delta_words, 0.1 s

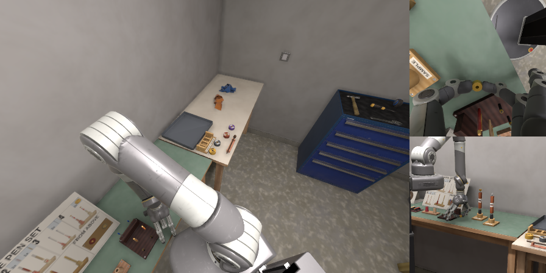R -235 940 279, -3 100 -1, 48 1 -88, 17, tips 0 -22 157, 30 111 167, 0 18 160, -30 112 167. Base. Camera 1834, 0 73 69, 100 0 0

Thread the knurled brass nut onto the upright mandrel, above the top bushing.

R right 1 up 29 away 24 cw 6 tipleft 2 close 15t500503499i500492505m500494498r500492505 B500500500
